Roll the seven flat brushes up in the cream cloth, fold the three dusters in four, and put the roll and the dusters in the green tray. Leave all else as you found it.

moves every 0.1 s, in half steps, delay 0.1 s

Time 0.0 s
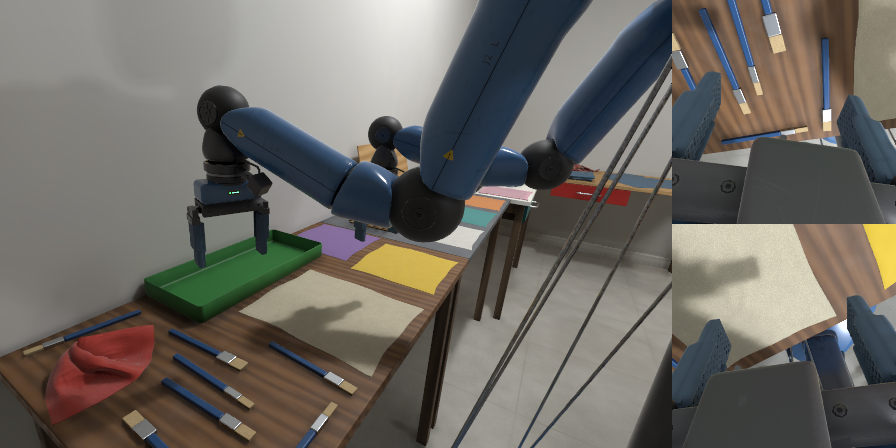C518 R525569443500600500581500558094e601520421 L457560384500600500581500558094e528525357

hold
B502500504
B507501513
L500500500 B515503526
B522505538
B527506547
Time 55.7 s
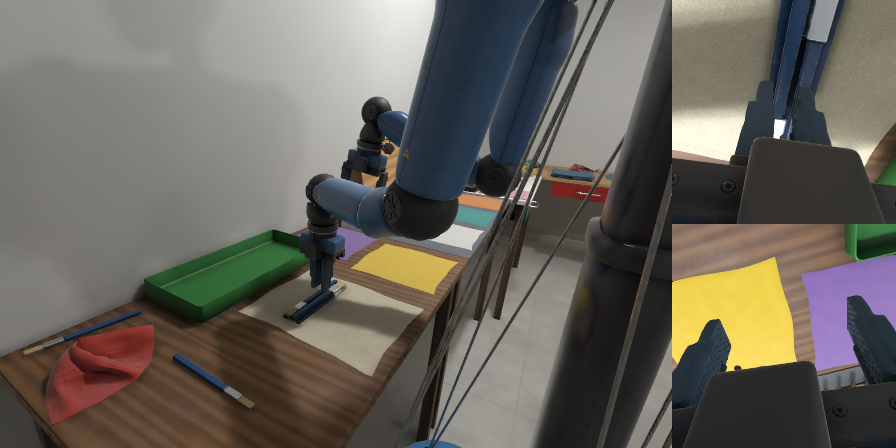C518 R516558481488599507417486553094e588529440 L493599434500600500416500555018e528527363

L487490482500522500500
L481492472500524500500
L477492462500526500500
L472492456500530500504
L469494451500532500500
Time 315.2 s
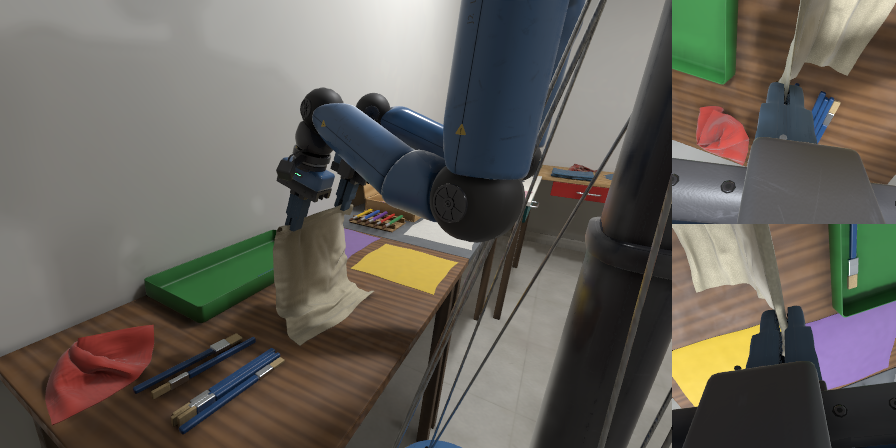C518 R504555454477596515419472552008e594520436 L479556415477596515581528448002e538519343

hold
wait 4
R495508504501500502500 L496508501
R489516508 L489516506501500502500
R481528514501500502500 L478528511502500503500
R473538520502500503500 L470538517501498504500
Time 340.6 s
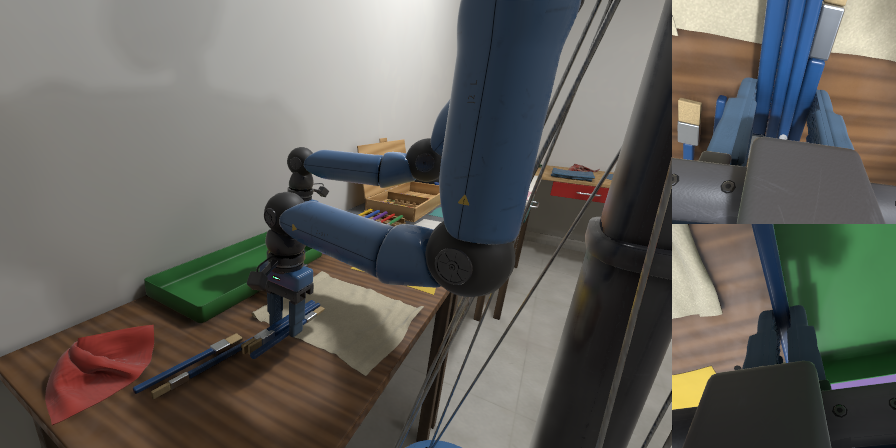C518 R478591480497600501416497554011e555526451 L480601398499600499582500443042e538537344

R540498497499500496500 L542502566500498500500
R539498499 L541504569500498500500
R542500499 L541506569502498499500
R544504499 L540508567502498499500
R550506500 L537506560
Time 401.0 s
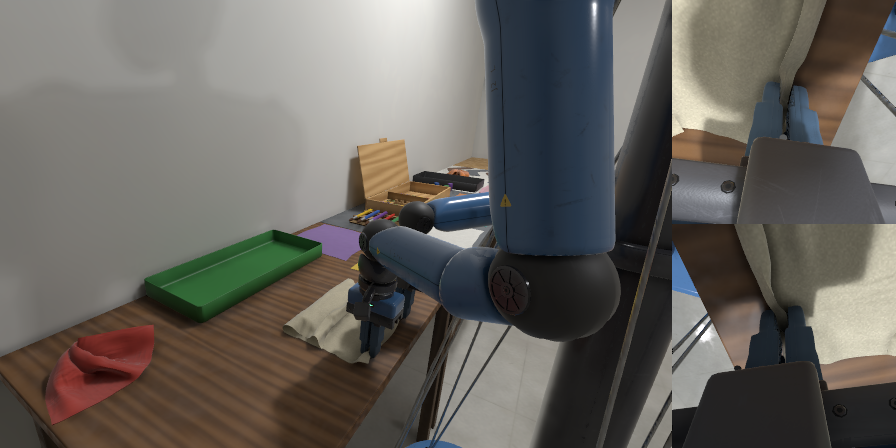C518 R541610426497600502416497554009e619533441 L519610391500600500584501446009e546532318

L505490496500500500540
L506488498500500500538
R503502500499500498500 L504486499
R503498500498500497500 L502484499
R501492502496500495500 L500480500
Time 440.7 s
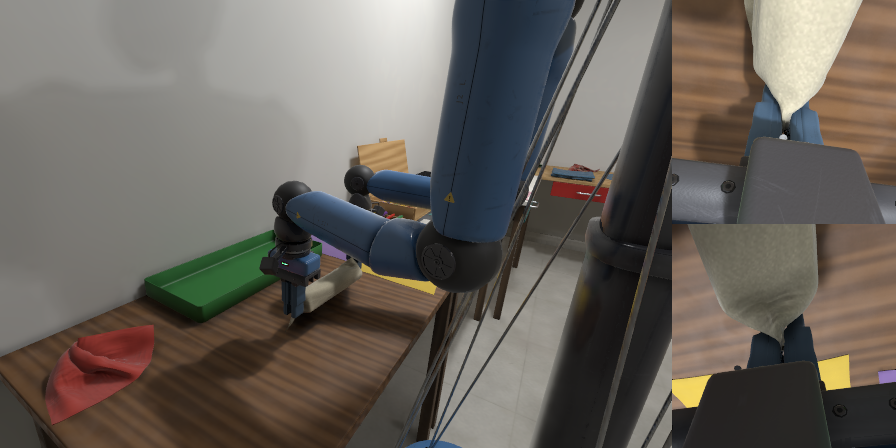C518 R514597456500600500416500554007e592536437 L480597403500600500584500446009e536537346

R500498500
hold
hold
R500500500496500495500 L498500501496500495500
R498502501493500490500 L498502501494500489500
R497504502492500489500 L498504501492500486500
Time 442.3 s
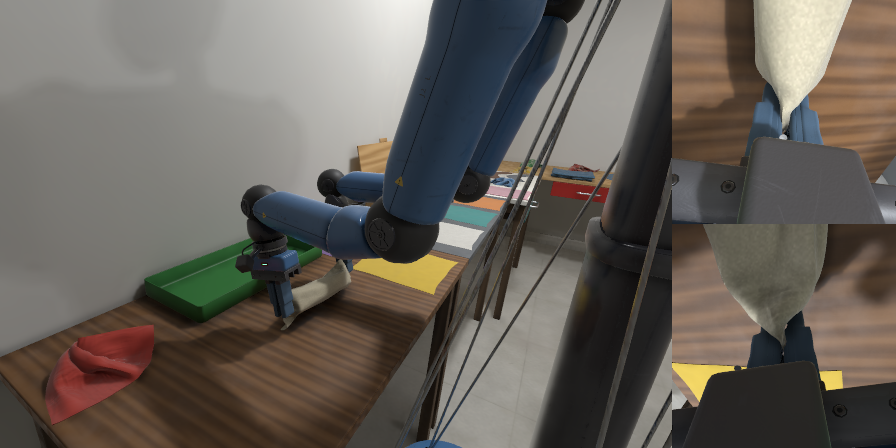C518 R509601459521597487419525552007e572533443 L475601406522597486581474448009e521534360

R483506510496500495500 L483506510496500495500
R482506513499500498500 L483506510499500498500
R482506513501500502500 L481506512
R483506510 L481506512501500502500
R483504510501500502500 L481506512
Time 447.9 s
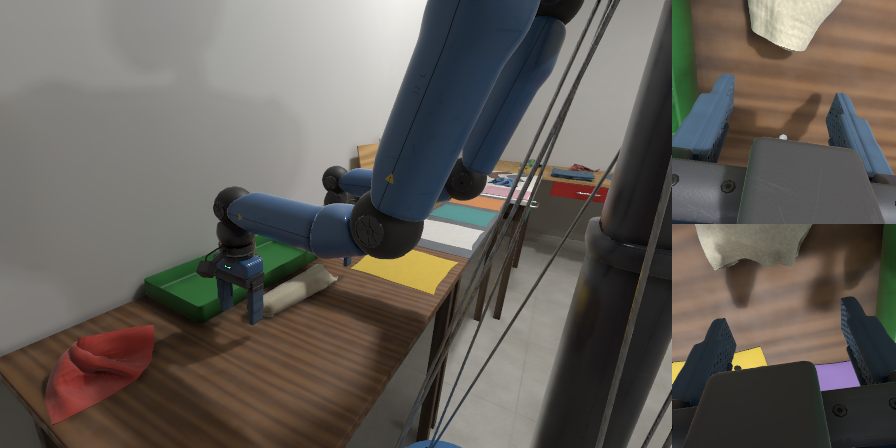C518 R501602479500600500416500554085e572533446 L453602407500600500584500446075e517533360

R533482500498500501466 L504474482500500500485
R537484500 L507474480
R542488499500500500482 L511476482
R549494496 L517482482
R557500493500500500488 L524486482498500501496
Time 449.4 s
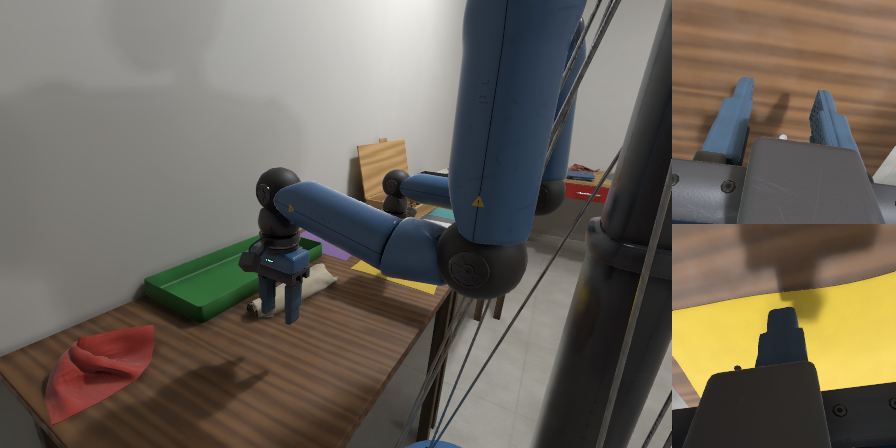C518 R539602471500600500416500554000e606536429 L477589387500600499584500446047e541536342

R511524494 L524496485
R508522497 L514498489
R503518498
R502516499
R500514500
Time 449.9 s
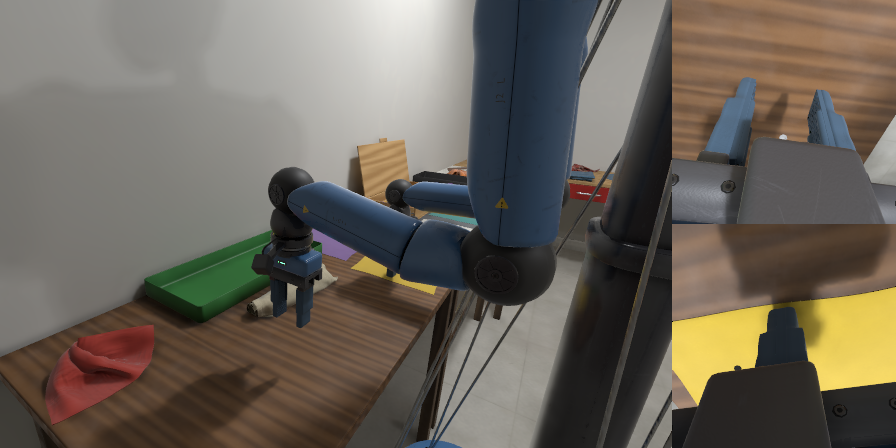C518 R542609470500600499416500554000e608535428 L482588384500600500584500446044e547536338

R500510500
R500508500
hold
R500504500
hold
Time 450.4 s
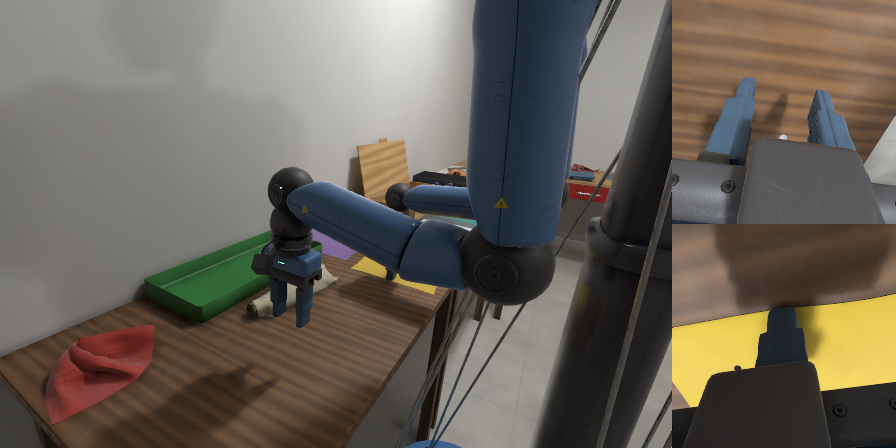C518 R541610470500600500416500554000e607535428 L482588384500600500584500446044e547536338

L501500502
hold
R502504499
R500504497
R501504494
R500504490
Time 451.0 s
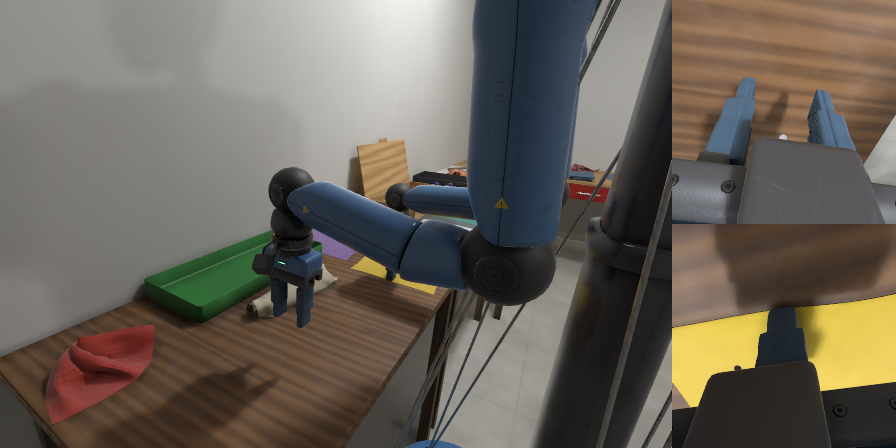C518 R541610470500600500416500554000e607535428 L482588384500600500584500446044e547536338

R501504484
R501504482
R500504480
R499504478
R498504477
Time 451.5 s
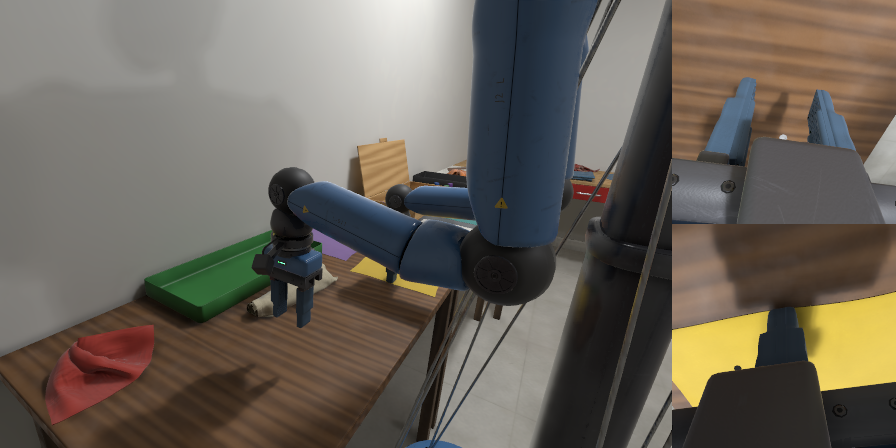C518 R541610466500600500416500554000e609535428 L482588384500600500584500446044e547536338

R495504476
R494504475
R493504470
R490504467
R488504467
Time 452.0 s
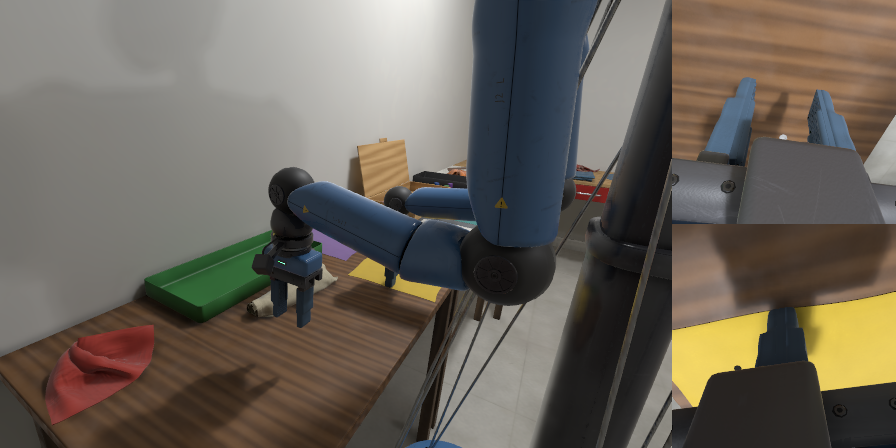C518 R539610458500600500416500554000e611535429 L482588384500600500584500446044e547536338

R488504467
R485504466
R485504466
R482504466
R482504466
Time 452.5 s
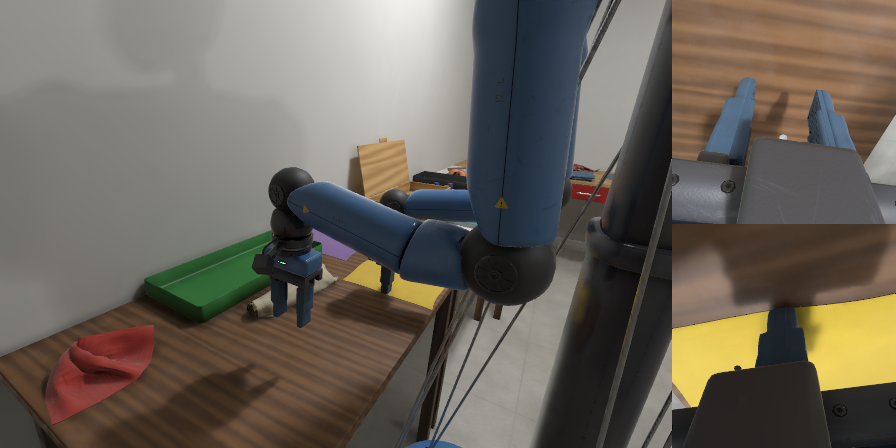C518 R535610451500600500416500554000e611535432 L482588384500600500584500446044e547536338

R480504463
R479504461
R476504461
R476504458
R475504456
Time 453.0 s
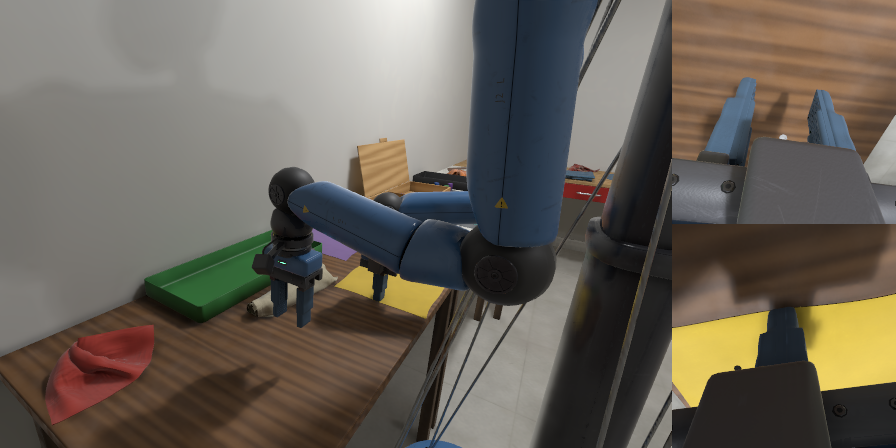C518 R528610440500600500416500554000e606536435 L482588384500600500584500446044e547536338

R475504459
R477504460
R479504461
R479504466
R480504467
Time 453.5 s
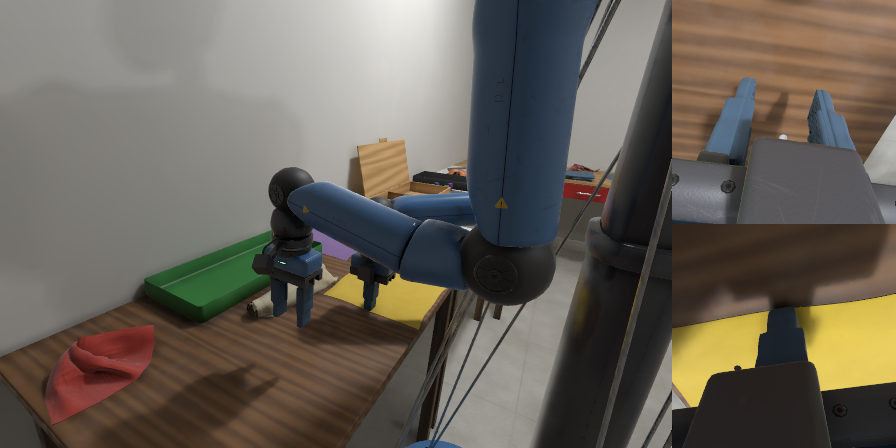C518 R522610430500600500416500554000e600536437 L482588384500600500584500446044e547536338

R484504472
R489504478
R492504483
R494504489
hold
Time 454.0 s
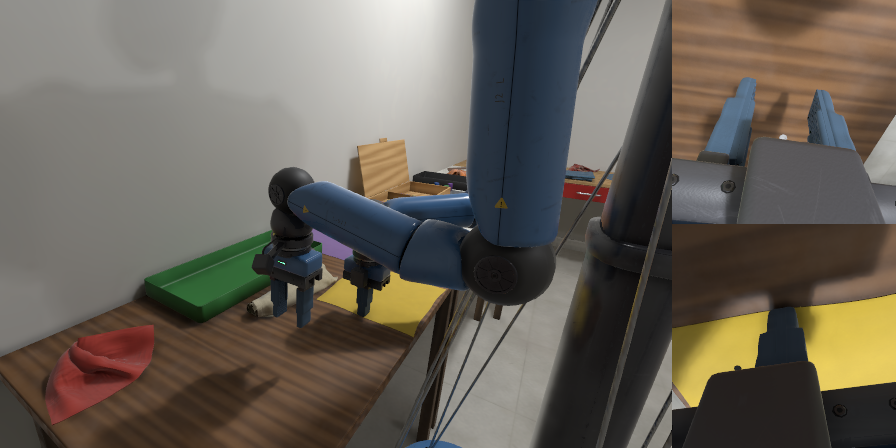C518 R519610425500600500416500554000e597537436 L482588384500600500584500446044e547536338

R500502497500500500510
R503494500500500500508
R502484503500500500513
R504470505
R505460506500500500513
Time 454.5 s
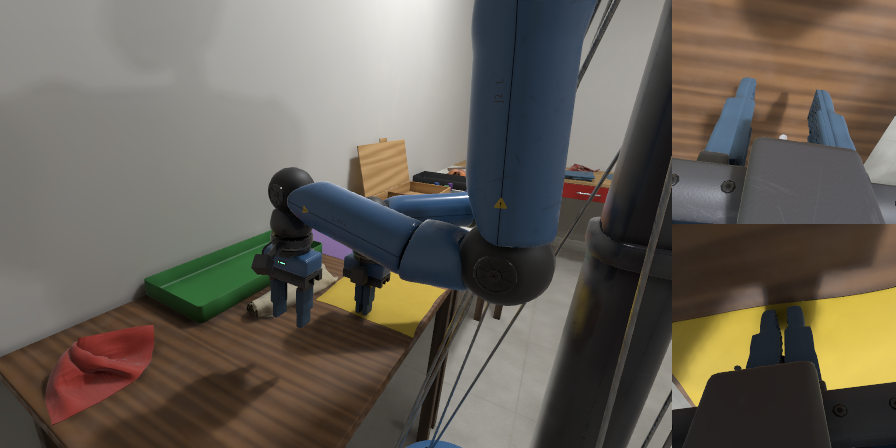C518 R519608425500600500416500554010e597537436 L482588384500600500584500446044e547536338

R506458508
R508462511499500498508
R514468522
R521474534500500500504
R533478550
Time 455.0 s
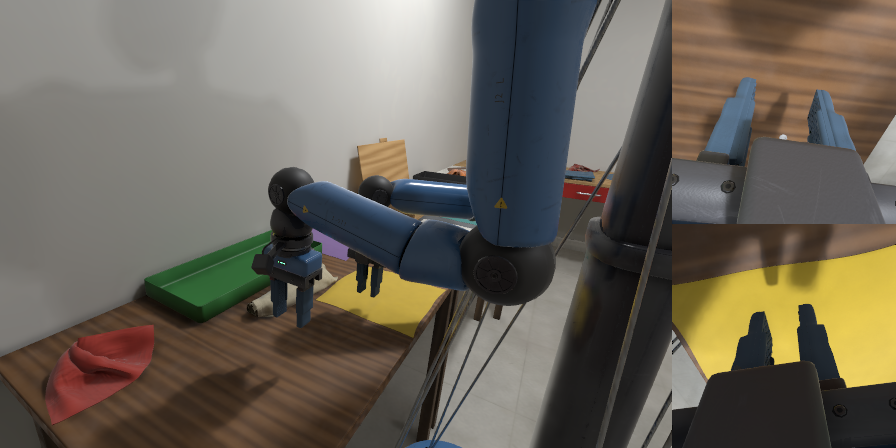C518 R522597430500600499416500554028e602536437 L482588384500600500584500446044e547536338

R543478568502500499504
R551478582
R556478588500500500504
R557480590
R556484588503500500504
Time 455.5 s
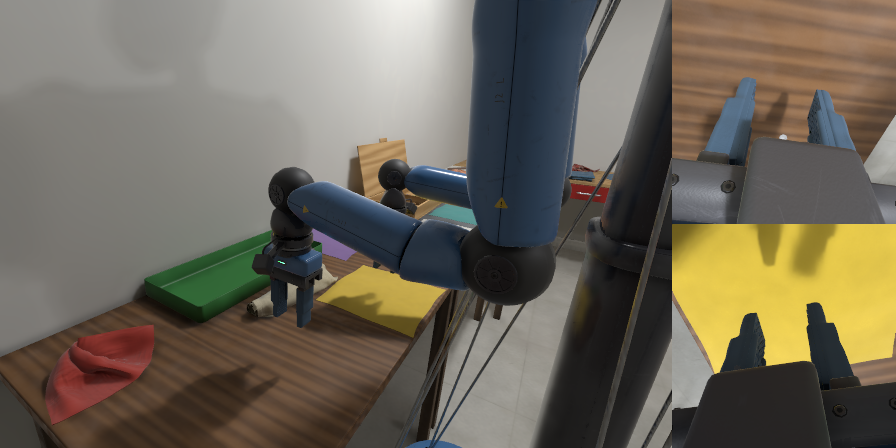C518 R536591452500600499416501554036e613535431 L482588384500600500584500446044e547536338

R550486580
R544488569502500499504
R531492552
R521496534
R510498517
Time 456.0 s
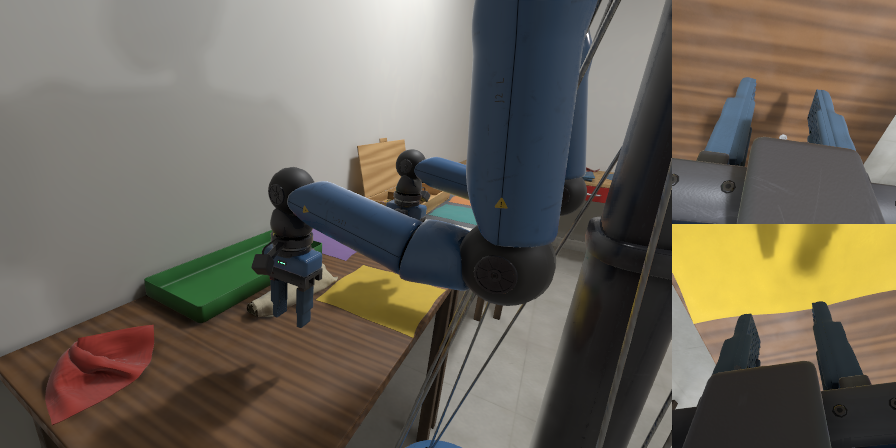C518 R547588468500600499416500554044e613534424 L482588384500600500584500446044e547536338

hold
hold
hold
R500502500 L506500508
R497504500 L515500516
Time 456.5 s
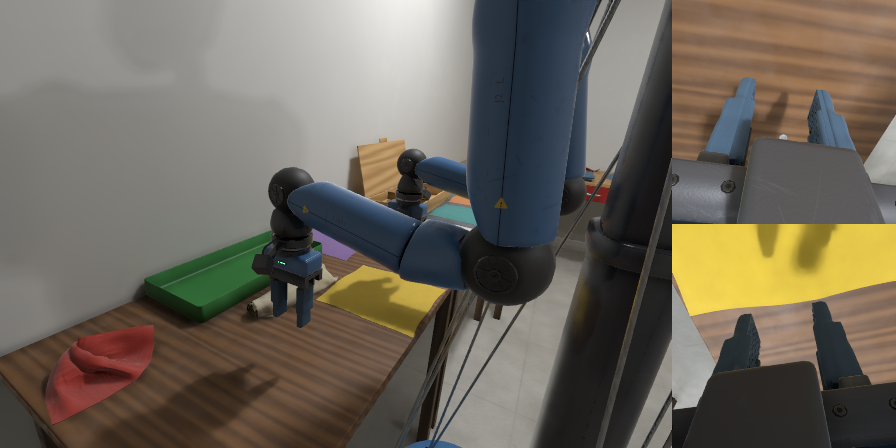C518 R547588468500600500416500554044e613534424 L482588384500600500584500446044e547536338

R497504500 L527502530
R499506498 L538504541
R499508498 L549506553
R499510498 L555506561
R497512500 L559508566
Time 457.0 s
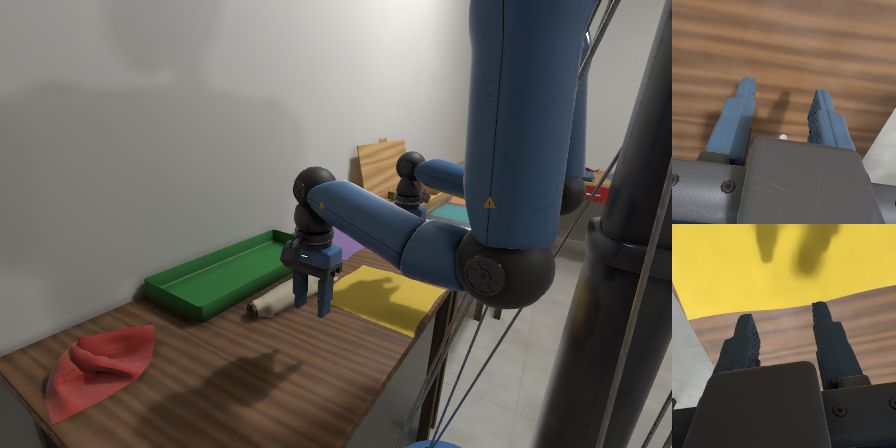C518 R546590468500600500416500554044e613534424 L494589397499600499584500446044e544536336

R498512497 L559508569
R498512497 L559508569
R499514498 L556510565
R499518498 L550512557
R499520498 L544512549
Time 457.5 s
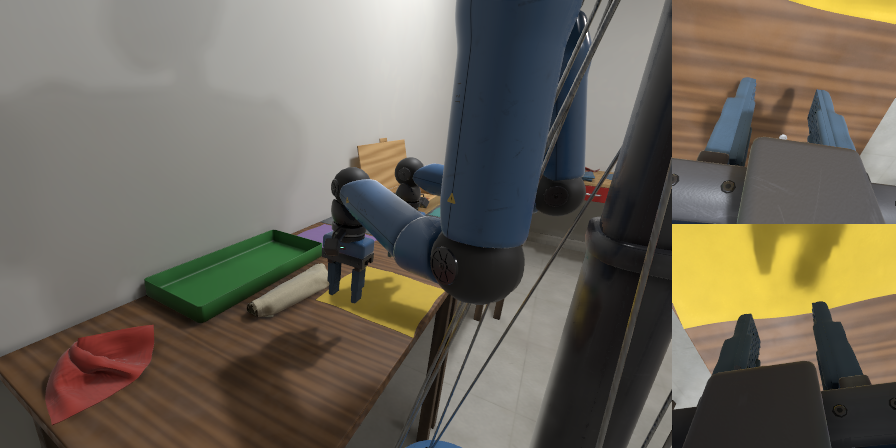C518 R546594468500600500416500554044e613534424 L509592414499600499584500446044e538536340

R499520498 L538516544
R500522497 L531522539
R499522498 L529528536
R499522498 L527532532
R499520498 L521532524
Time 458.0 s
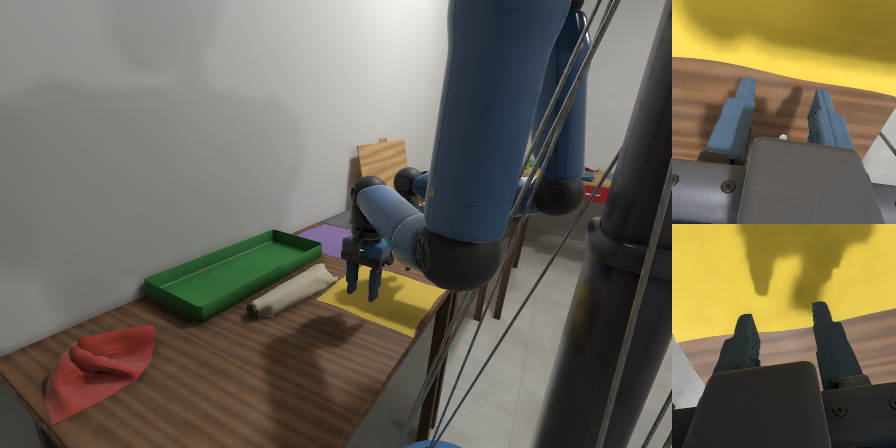C518 R546601467500600500416500554044e613534425 L518599425499600499584500446044e536537348

R499520498 L515528516
R500518500 L506524508
R500518500 L501522502
R500518500 L500520500
R500518500 L500518500
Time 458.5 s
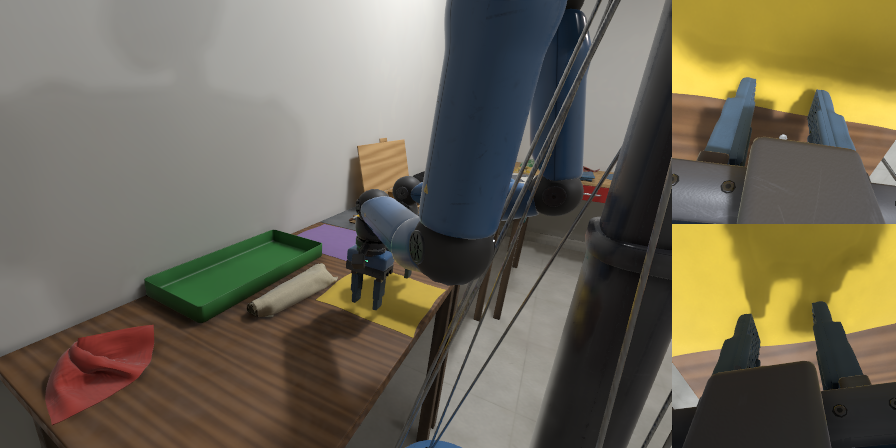C518 R546606467500600500416500554044e612534425 L520606427500600499584500446044e535536350

R500516500 L500516500
R500516500 L500514500
R500512500 L500508500
R500506500 L500506500
R500502500
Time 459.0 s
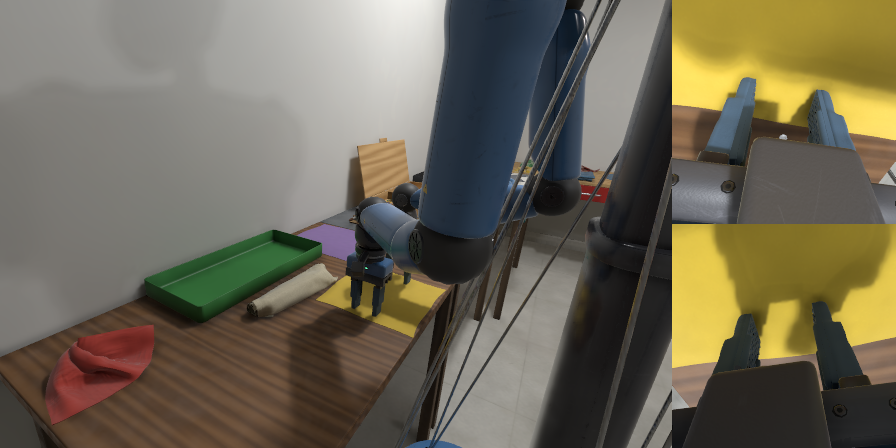C518 R546610467500600500416500554044e612534425 L520610427500600499584500446044e535536350

hold
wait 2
R500504500 L502504499
R500508500 L502506499
R500508500
R502508499500500500497 L500504500499500498497
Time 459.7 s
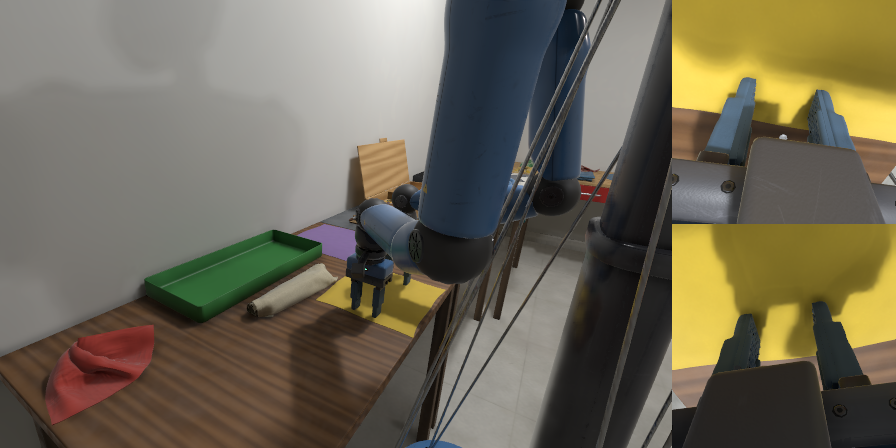C518 R545610467500600500416500554044e611534426 L520610427500600500584500446044e535536350

hold
R502506499500500500490 L500504500500500500490
R502506499500500500490 L500506500500500500490
R500508500500500500490 L500504500500500500490
R500506500500500500497
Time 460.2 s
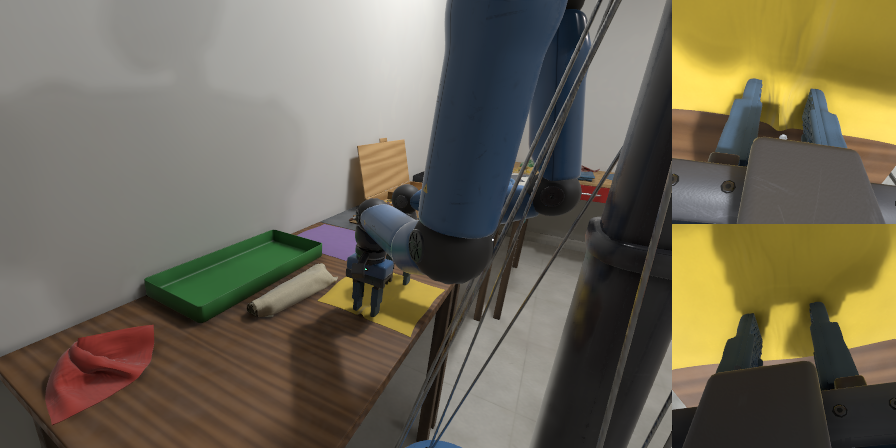C518 R546610467500600500416500554034e612534426 L520610427500600500584500446034e535536351

hold
L499506498
R500506500498500501490 L499506498499500498490
hold
R500506500500500500497 L499504498500500500497
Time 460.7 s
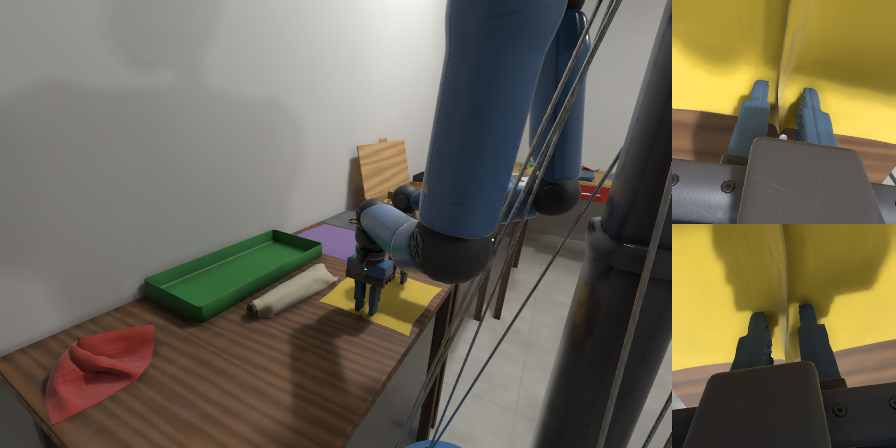C518 R545610467500600500416500554022e611534426 L520610427500600500584500446022e535536351

hold
R502506499500500500491 L502506499499500498491
hold
R500506500
hold
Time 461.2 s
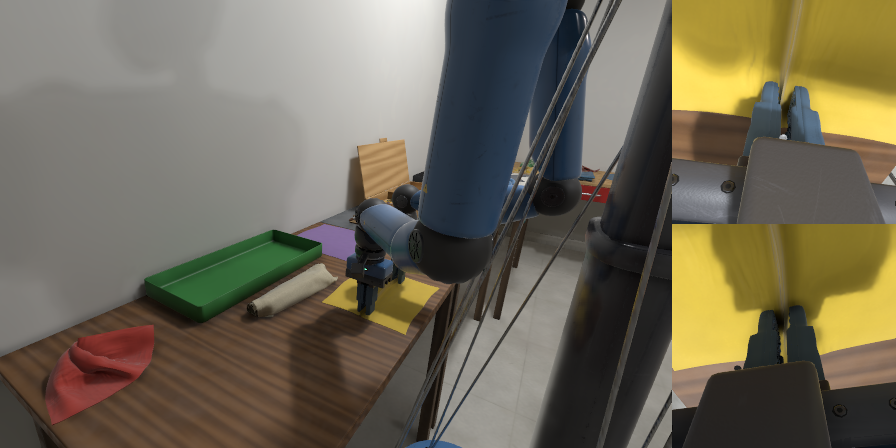C518 R546610467500600500416500554011e612534426 L520610427500600500584500446010e535536351

R500506500500500500495 L500506497500500500495
R500506500500500500495 L500506497500500500495
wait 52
R502500499 L500502497
R502494499 L500496497
R500482500 L500484497
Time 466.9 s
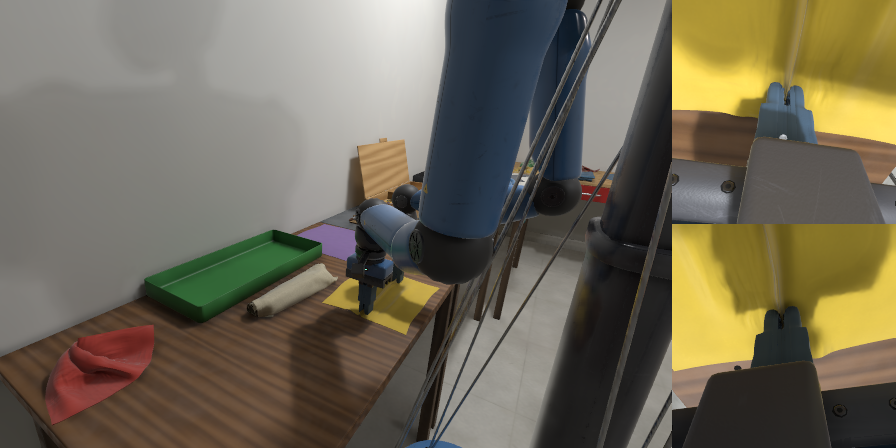C518 R546610467500600500416500554003e612534425 L520610427500600500584500446003e535536350

R500472500 L500472497
R502466499499500498500 L500468497
R502462496 L500464497
R500462497 L499464496
R502464499 L501464494499498498500
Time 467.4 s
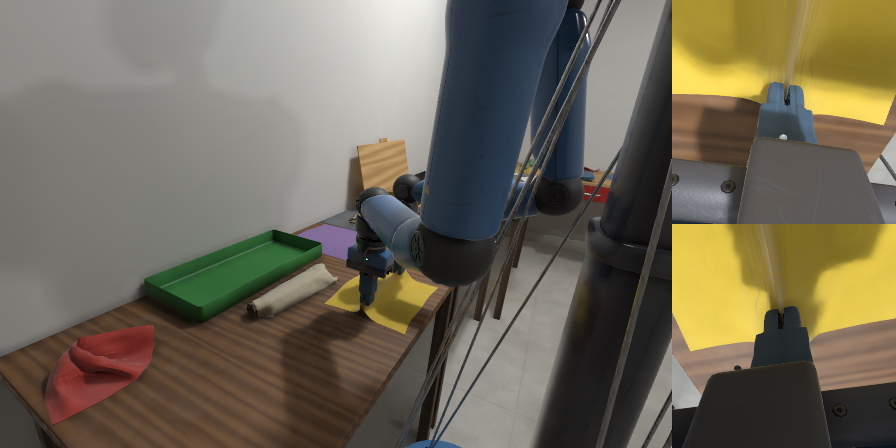C518 R546603467500600500416501554003e613534425 L520603427500600500584500446003e536537349

R502464496 L501464494
R501464494 L501462494500500500500
R501462492 L500460493
R503458490 L500460490
R502458489 L500460487
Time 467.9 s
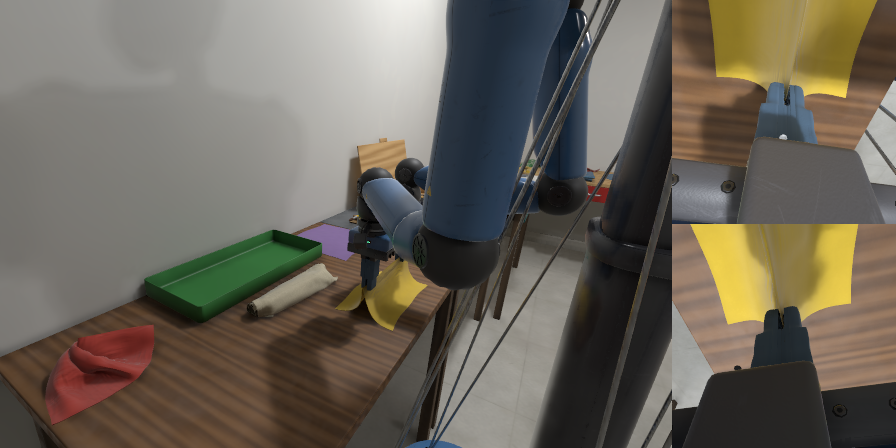C518 R546591465500600500416501554003e615534424 L520591425501600500584500446003e536537346

R499462486 L499462486
R498468484 L498466484
R498472484 L498472481
R497476480 L499478478
R497480472 L497480472
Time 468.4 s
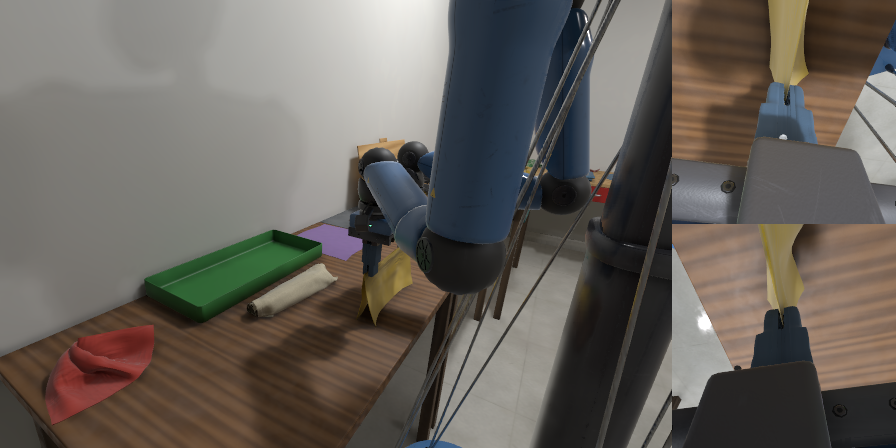C518 R546581461500600500416501554003e617533426 L520582421501600500584500446003e537537343

R495484466 L494482465
R493486460 L491484462
R492486456 L491488457
R492488456 L491490454
R492492459 L491492457
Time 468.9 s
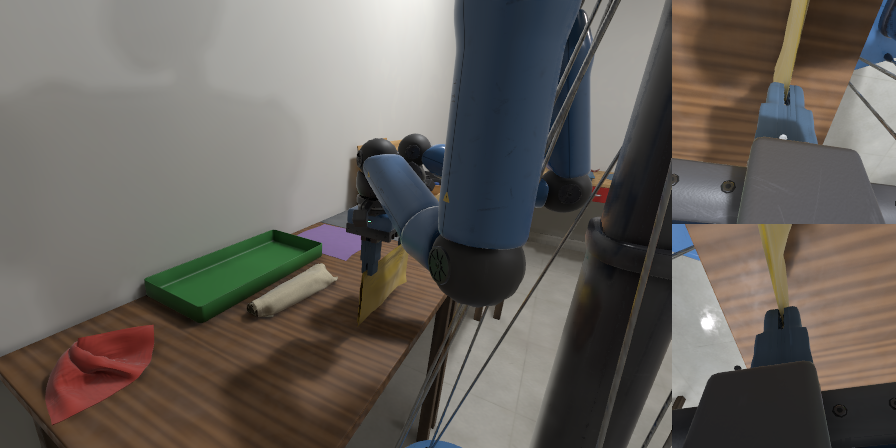C518 R544577452501600500416500554003e619533429 L518578412501600500584500446003e539536336

R493496460 L492494459
R491498462498500501500 L491498462
R493500463 L493500463
R492502466 L492502466
R494502469 L493502468498500501500
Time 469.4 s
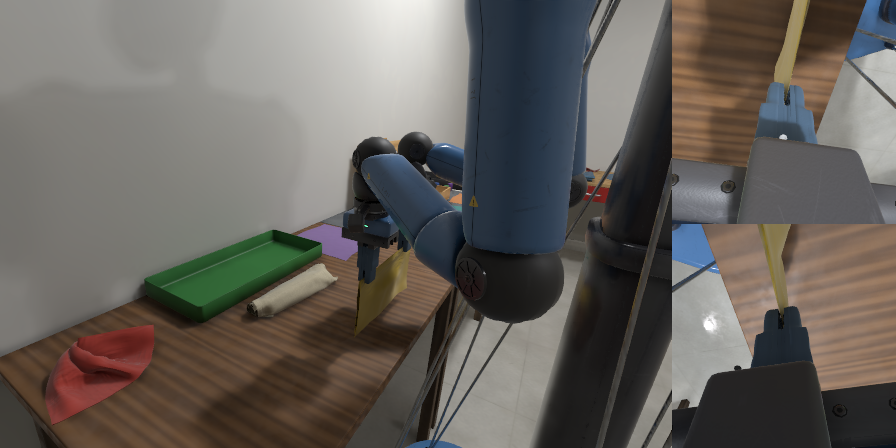C518 R541576440500600500416500554003e619533435 L516576400501600500584499446003e544534326

R495502476 L495502476
R495502484 L497502482
hold
hold
hold
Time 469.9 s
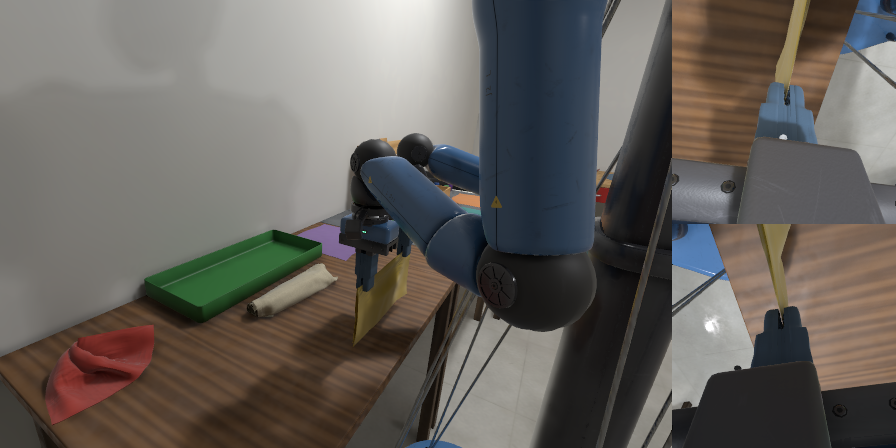C518 R540577435500600499416500554003e619533436 L515577395500600500584500446003e546533323

R500500500
hold
hold
R494500505 L492500503
R486500511 L483500508
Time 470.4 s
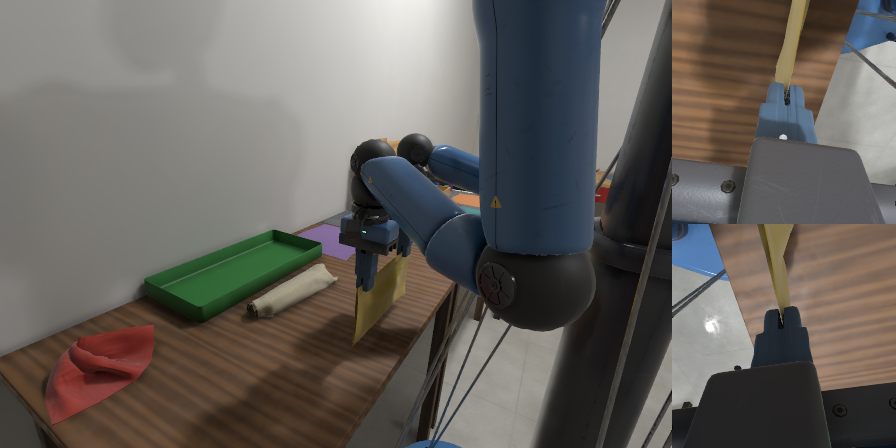C518 R540577435500600499416500554003e618534436 L515577395500600499584499446003e546533324

R473500518 L470500517
R462500526 L459498525
R452500533 L452500529
R446500535 L447500532
R448500534 L447500532
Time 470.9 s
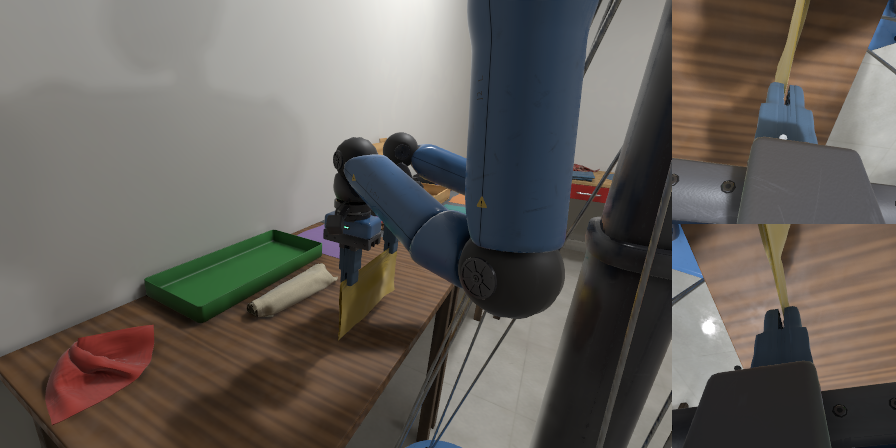C518 R532577440500600499416501554003e610535435 L506577400500600500584499446003e544535332

R450498533 L448500531
R452500533 L452500529
R454502532 L453500527
R454504529 L453504527
R454506529 L453508527
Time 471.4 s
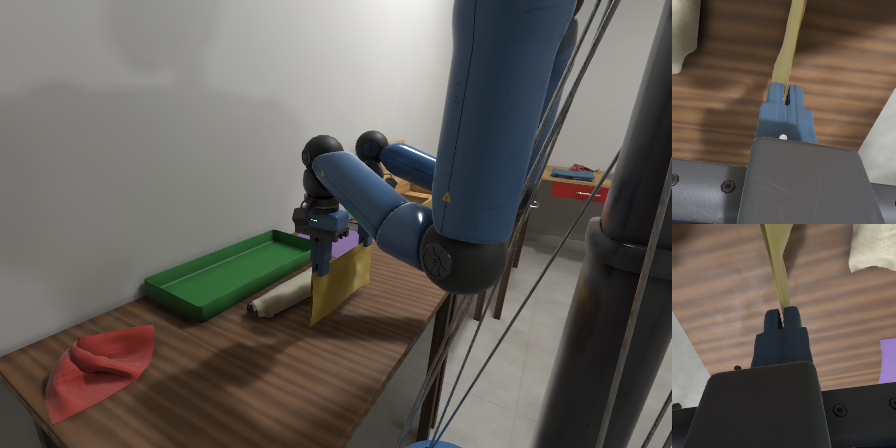C518 R517577450500600499416501554003e592536437 L491577410501600500584499446003e535537348

R464508525 L462508523
R475510516 L475510516
R489512508 L488512507
R500514503 L497514500
R504516499 L503516498
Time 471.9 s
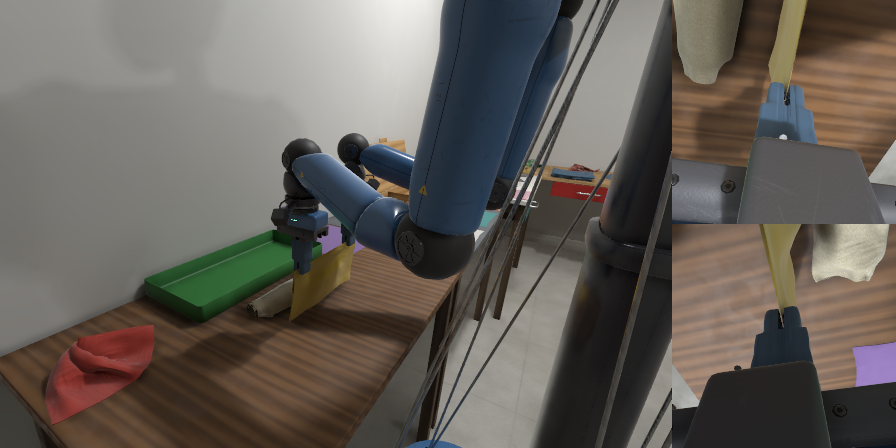C518 R509580455500600499416501554003e586536438 L483580415501600499584499446003e531536353

R508518497 L506518495
R512516493503500500500 L511516492501500502500
R517516490502500503500 L516514488502500503500
R525514484505500506500 L524514482502500506500
R533514480505500506500 L532514479503500508500
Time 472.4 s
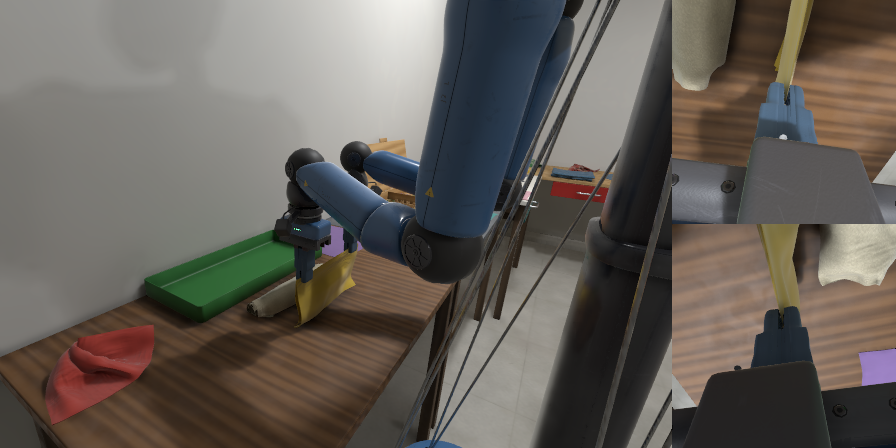C518 R511584454499600500416499554003e589536437 L485584413500600501584501446003e533536350

R534516479506500508500 L535518477504500509500
R534520479507500510500 L533520478506500511500
R534524479508500511500 L532522479507500512500
R534526479507500512500 L532526479507500512500
R534530479508500514500 L533530478510500513500
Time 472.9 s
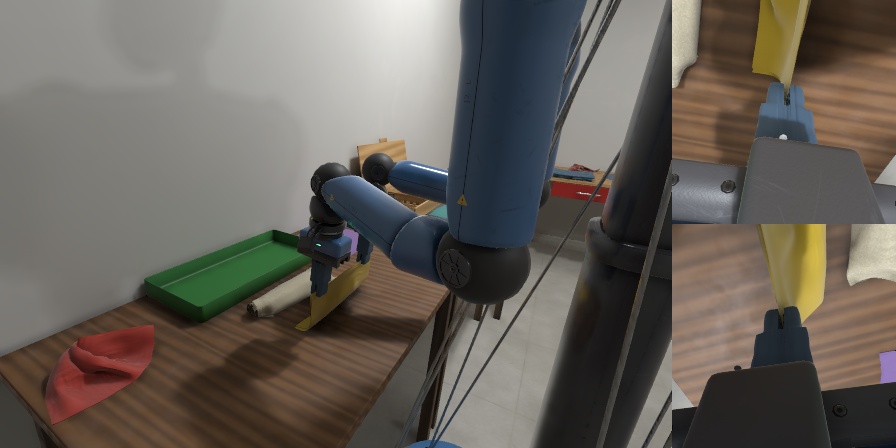C518 R519589448491599506416489554003e604536435 L494589408491599505584511446003e541536337

R536534478508500514500 L535534477510500513500
R538534477508500514500 L536536475508500514500
R537536480510500513500 L536536475508500514500
R536536481510500513500 L535536477508500514500
R534536479507500512500 L533536478508500514500
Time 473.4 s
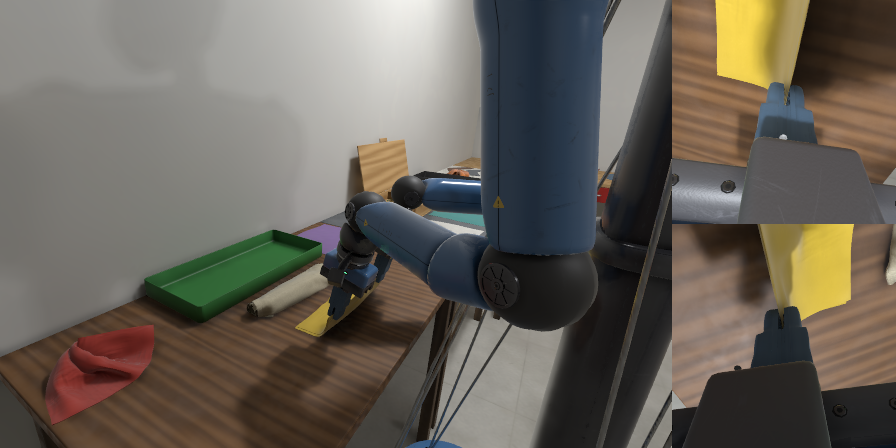C518 R529599442477596514419473552003e623532438 L504600402477596514581527448003e546532319

R533532480507500512500 L529530478508500511500
R530526483507500512500 L527526480508500511500
R526520485506500511500 L525522484507500510500
R523516488505500506500 L521516484503500508500
R518512491504500505500 L516512488502500506500
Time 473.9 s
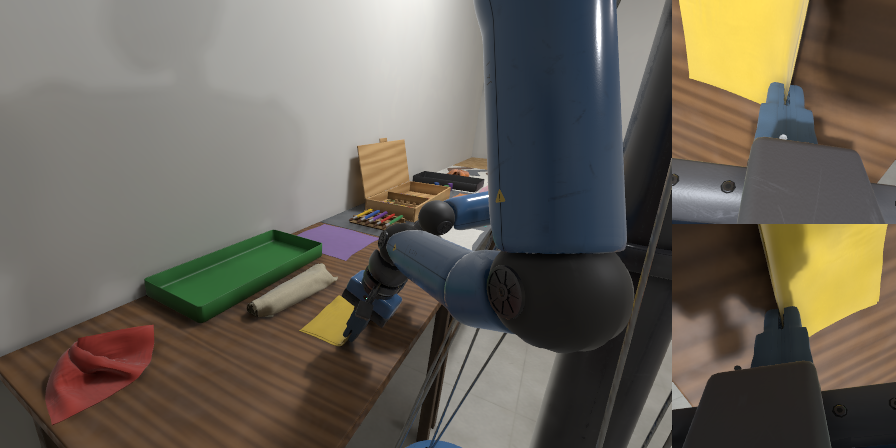C518 R537607437467592520422462550003e630529446 L511607397468592520578538451003e542529309

R512508493504500505500 L511508492504500505500
R508504497502500503500 L505504494502500503500
hold
hold
R504498499499500498510 L503498498499500498510
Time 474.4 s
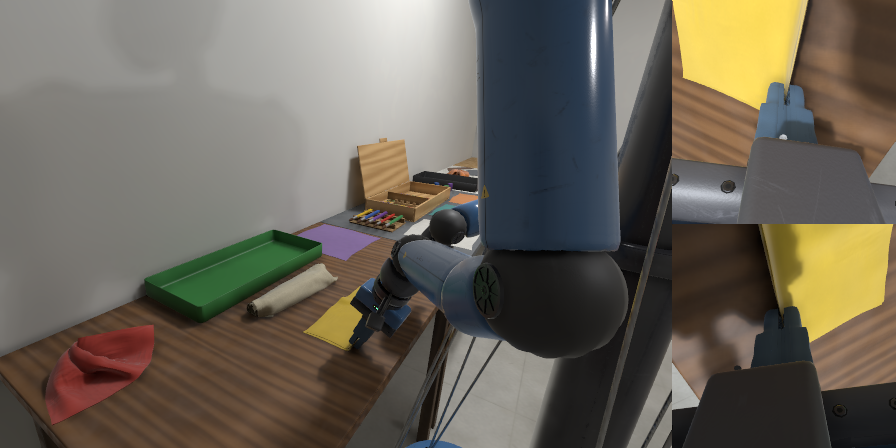C518 R538608436465591522423458549003e630528449 L513608396465591522577542451003e539528308

R506496498498500497524 L505496496499500496523
R508496497496500495500 L505496494496500495500
R506494495495500494500 L506492495495500494500
R508490494496500491500 L509490496496500491500
R510488493494500489500 L511488494494500489500
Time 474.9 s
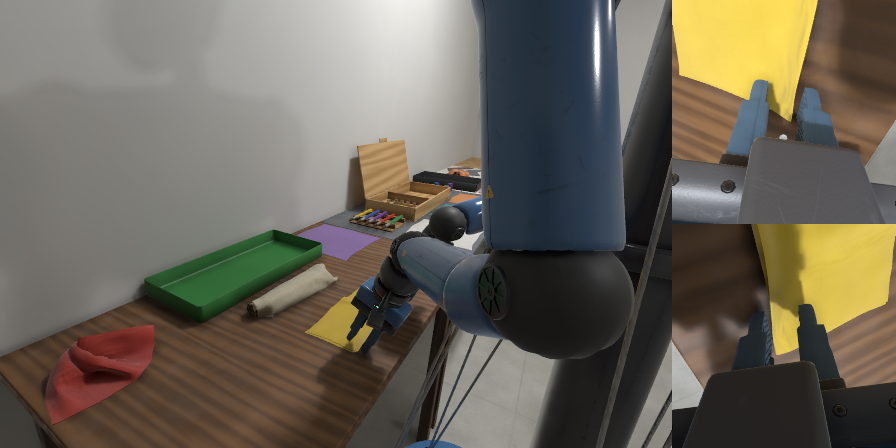C518 R540607435468593520422462550027e631528448 L514607395468593520578537450026e540528307

R511486492493500490500 L512486493493500490500
R512484493493500490500 L512484493493500490500
R511482494494500489500 L510482493493500490500
R508480494494500489500 L508480494494500489500
R502476496493500490500 L504478499494500489500
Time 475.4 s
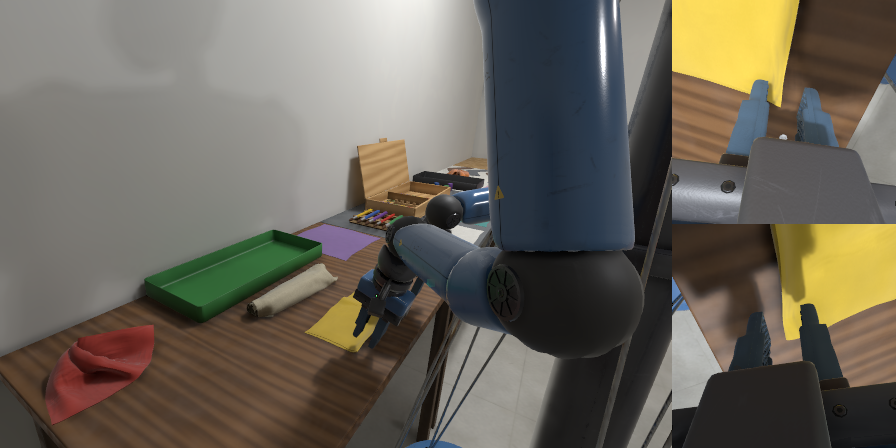C518 R543603433478597514419474552027e631528446 L517603393478597514582526448026e543528308

R500474500493500488500 L500474500493500490500
R497470502493500488500 L497470502492500489500
R495468504493500490500 L495468504493500488500
R495470504493500490500 L494468505494500489500
R495472504494500489500 L494472502493500490500
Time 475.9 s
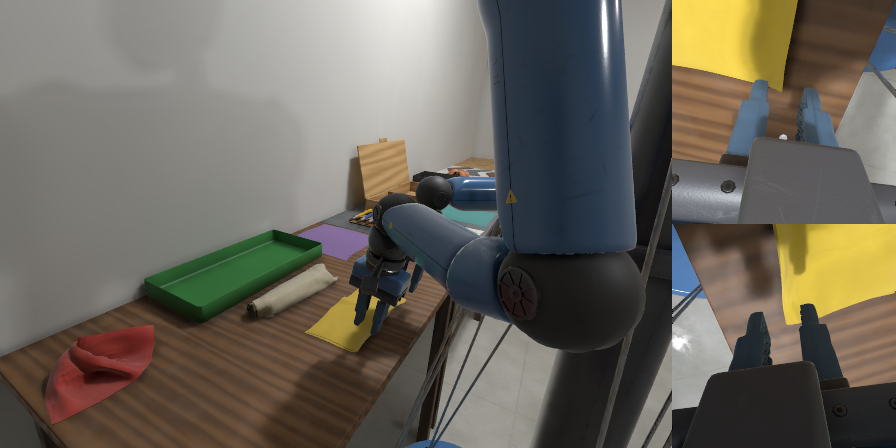C518 R543595434488599507417486553027e628530440 L517595393489599508584514447026e546530313

R495478504496500491500 L497478502494500492500
R497484502497500492500 L498486501495500494500
L498492501
R500498500499500498500 L498498501499500498500
L500500500
